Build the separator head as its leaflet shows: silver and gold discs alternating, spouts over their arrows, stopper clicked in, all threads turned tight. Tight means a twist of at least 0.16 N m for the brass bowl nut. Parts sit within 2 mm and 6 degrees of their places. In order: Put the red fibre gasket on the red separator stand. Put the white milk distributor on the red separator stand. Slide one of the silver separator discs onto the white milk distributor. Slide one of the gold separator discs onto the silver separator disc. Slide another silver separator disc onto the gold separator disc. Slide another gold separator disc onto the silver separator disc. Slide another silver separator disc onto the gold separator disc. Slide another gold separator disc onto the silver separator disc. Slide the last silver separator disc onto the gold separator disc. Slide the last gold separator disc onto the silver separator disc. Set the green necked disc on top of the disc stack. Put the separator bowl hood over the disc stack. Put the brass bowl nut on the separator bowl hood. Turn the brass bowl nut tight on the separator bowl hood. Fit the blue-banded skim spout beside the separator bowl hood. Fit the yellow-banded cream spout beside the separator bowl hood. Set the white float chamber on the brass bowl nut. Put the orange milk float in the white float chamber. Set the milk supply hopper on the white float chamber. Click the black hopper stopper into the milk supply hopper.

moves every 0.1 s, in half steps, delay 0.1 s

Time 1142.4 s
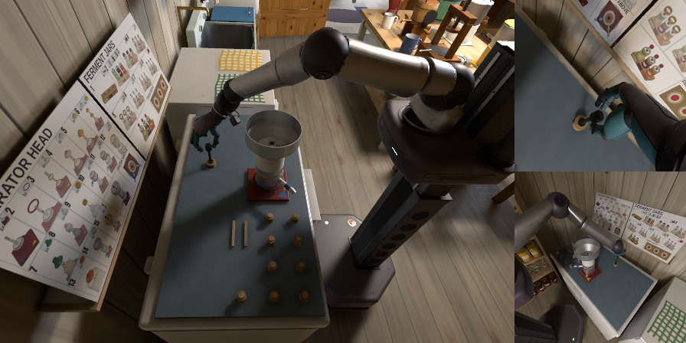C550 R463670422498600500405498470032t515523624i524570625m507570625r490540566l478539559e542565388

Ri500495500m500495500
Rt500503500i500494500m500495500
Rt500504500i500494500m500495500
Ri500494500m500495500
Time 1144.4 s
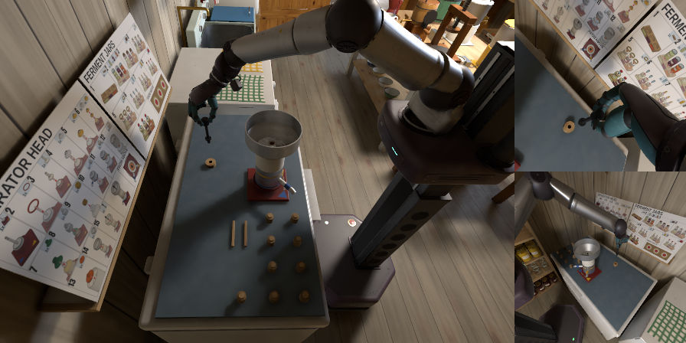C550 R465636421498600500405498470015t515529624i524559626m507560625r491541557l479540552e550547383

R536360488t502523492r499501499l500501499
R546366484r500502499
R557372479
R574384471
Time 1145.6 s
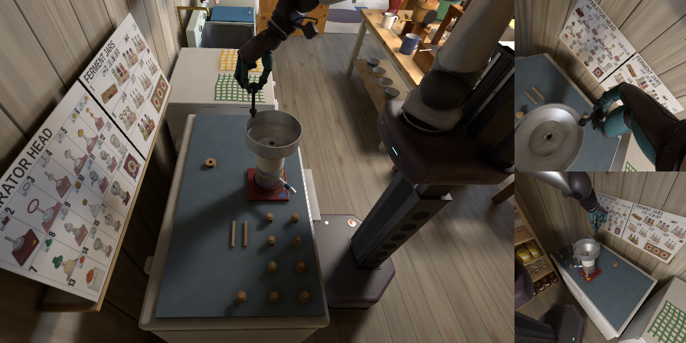C550 R506596403497600500405497469015t514529624i524559626m507560625r490543556l478542551e596509371

R579542470
R548566483
R523582493
R510576498
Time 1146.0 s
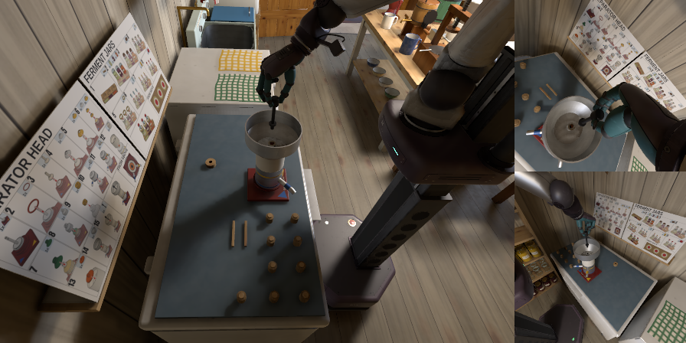C550 R518603398498600499405498469015t515529624i524559626m507560625r490543556l478542551e610504376

R504562501
R502536502
hold
hold
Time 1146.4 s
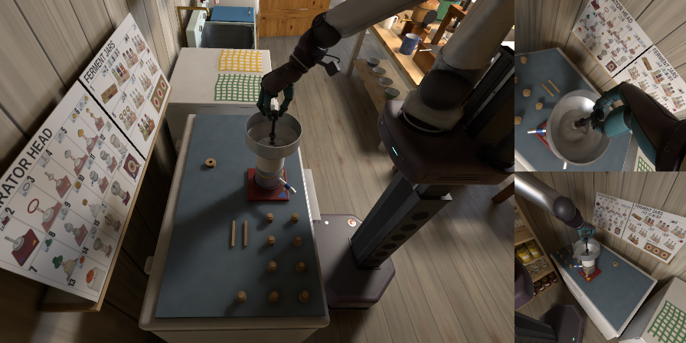C550 R518613398498600500405498469015t515529624i524559626m507560625r490543556l478542551e603507373

hold
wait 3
R503502503496500501500
R505504505494500501500
R505510505494500501500
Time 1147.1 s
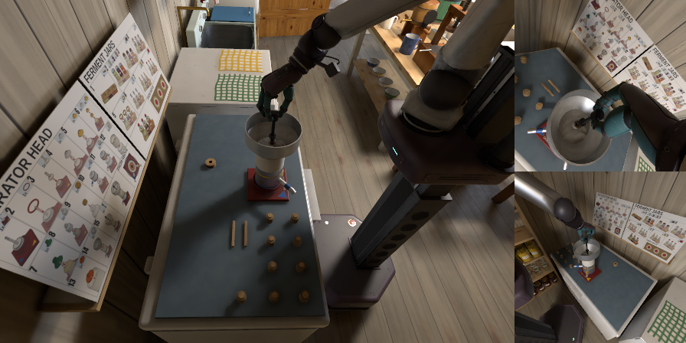C550 R518613398498600499405498469015t515529624i524559626m507560625r490543556l478542551e602507373

R505514505
R505518503
R503522503498500502500
R503524503
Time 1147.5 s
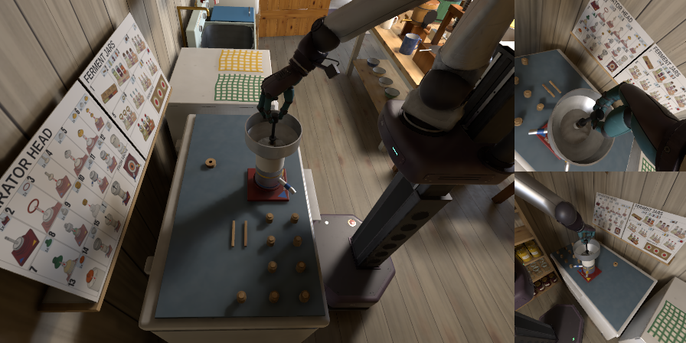C550 R519616398497600497405497469015t515529624i524559626m507560625r490543556l478542551e599507373

R502524502
R502516502
R502508502
hold
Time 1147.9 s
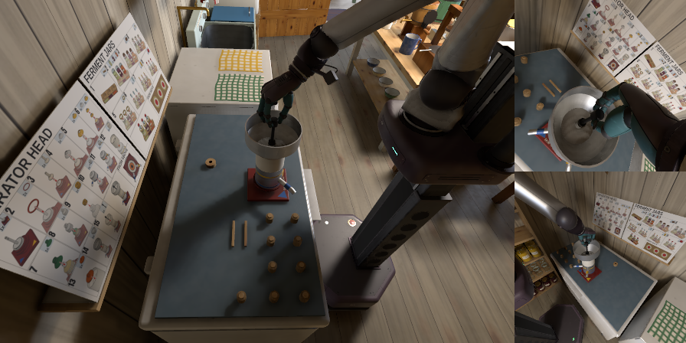C550 R519619398497600496405496469015t515529624i524559626m507560625r490543556l478542551e596509373

hold
hold
R502508502t503524492i497487495m499488495
R502518502t503525491
R502524502i497486495
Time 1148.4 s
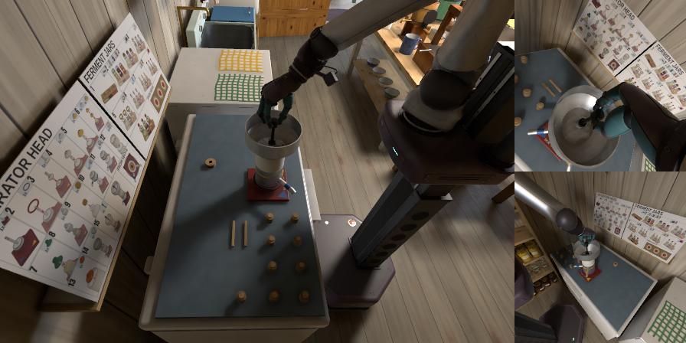C550 R519620398496600496405496469015t515529624i524559626m507560625r490543556l478542551e595509373

R504528501
R504520501
R504508501
R502498502
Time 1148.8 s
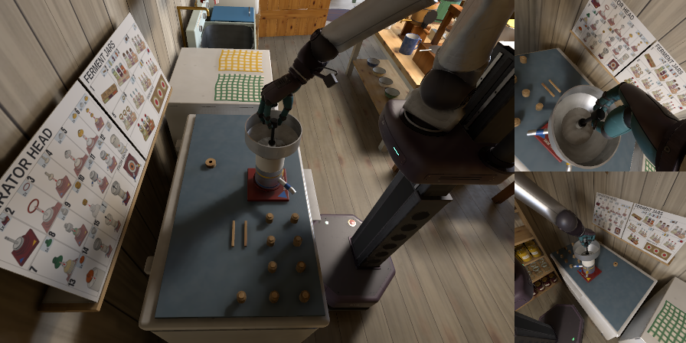C550 R519621398496600496405495469014t515529624i524559626m506560625r490543556l478542551e594510372

R502492502
R502490502
R502492502
hold
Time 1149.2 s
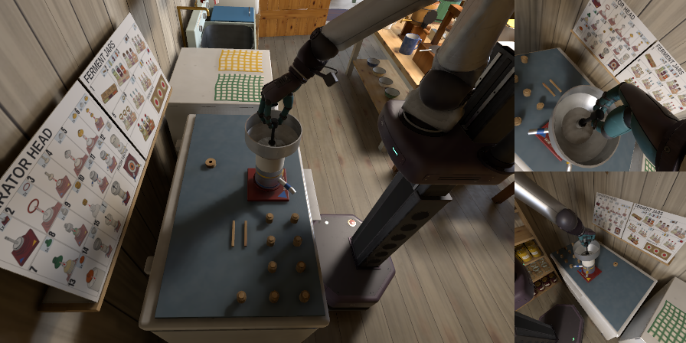C550 R519620398497600496405496469015t515529624i524559626m506560625r490543556l478542551e596509373

hold
hold
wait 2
R500500502
R500502500
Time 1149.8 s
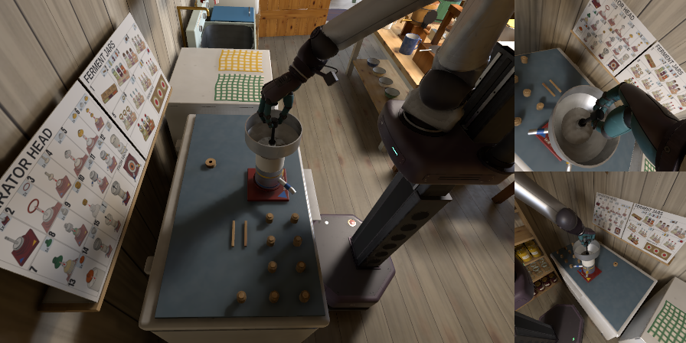C550 R519619398497600496405496469015t515529624i524559626m506560625r490543556l478542551e596509373

hold
hold
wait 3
Rt501513496i499493497m500494497
R503496503t500501500i500500501m500499500
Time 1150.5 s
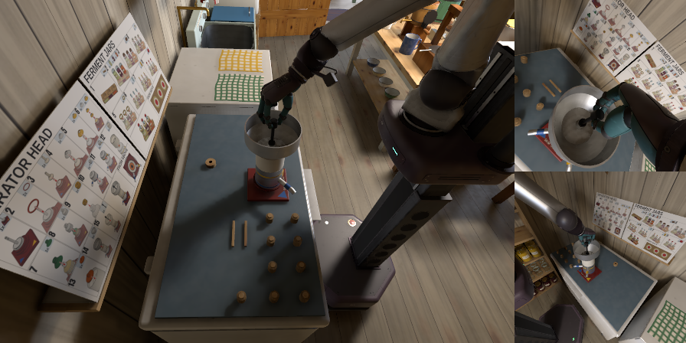C550 R519620398497600496405496469015t515529624i524559626m506560625r490543556l478542551e595509373

Rt500498500i500502500m500502500
R502494502t500496500i499504500m500504500
R502494502t500491500i501513499m500512500r500499502l500499501
R502492502t500484500i499521499m500519500r500496504l501497503
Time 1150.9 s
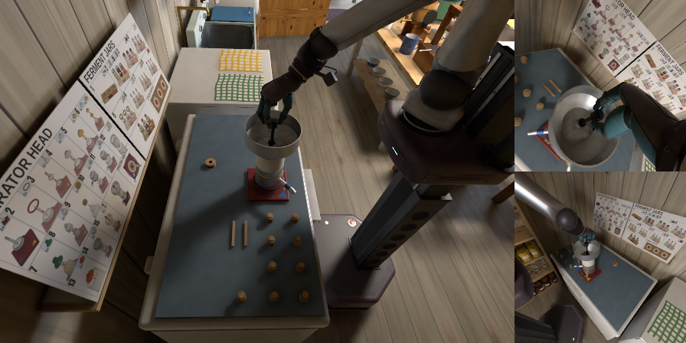C550 R519620398497600496405496469020t515526624i524561626m507562626r490543556l478542551e596509373

R503480503t500490500i500516499m500515500r500499505l501498505
R505464503i499507500r500499503
R511446512m500501500r500501505l500500502
R520436524l500500502
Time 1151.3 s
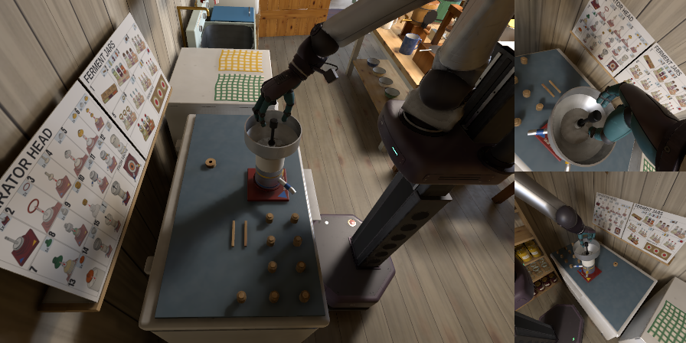C550 R518617398497600496405496469051t515514624i524580625m507580626r490541561l479539555e598508374

R538440551
R558452577r500500502l500500502e556476547
R573468599l500500502e546480549
R581482607r500499501e533486546
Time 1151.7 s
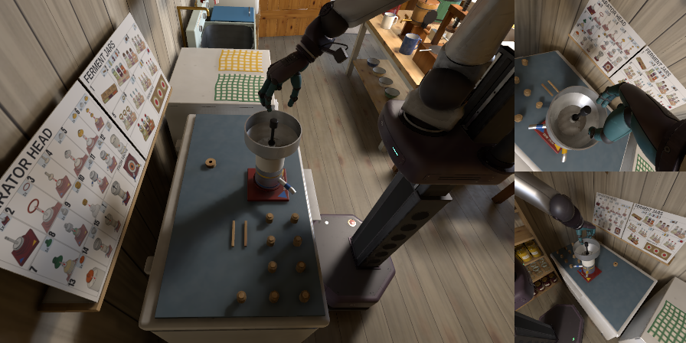C550 R523607405496600496405495469050t515514624i523579626m507579626r490541564l478539557e609503381

R579490605r500499501e519492539
R572496595l501500501e504496528
R556498576e493500516
R541500554e490502508
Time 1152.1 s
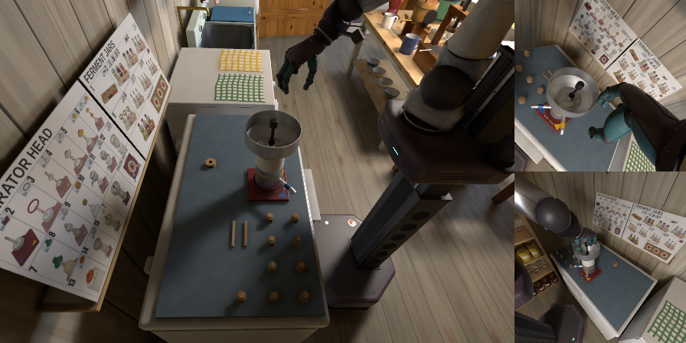C550 R536605422496600496405495469050t515514624i523579626m507579626r490540566l478539559e613501387

R523500532e491502504
hold
hold
hold
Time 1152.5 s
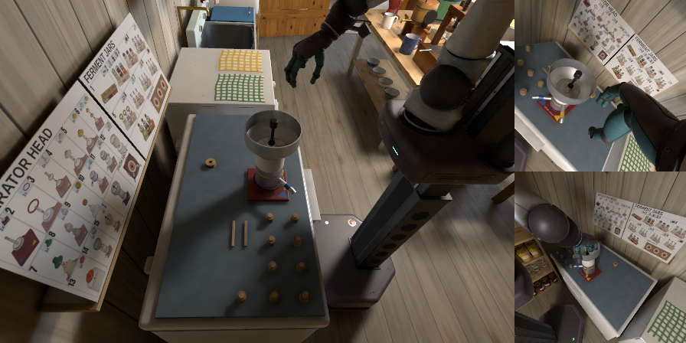C550 R541605429496600496405495469050t515514624i523579626m507579626r490540566l479539560e612501389

R502500502
hold
hold
hold
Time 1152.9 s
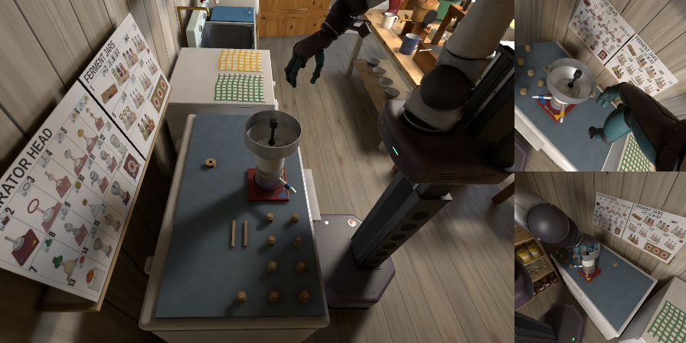C550 R541605429497600496405496469050t515514624i523579626m507579626r490540566l479539560e612501388

hold
hold
hold
hold
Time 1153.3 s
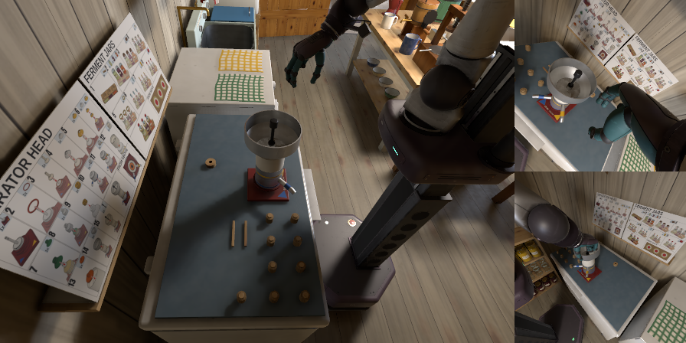C550 R541605429497600496405496469050t515514624i523579626m507579626r490540566l479539560e612501388

done
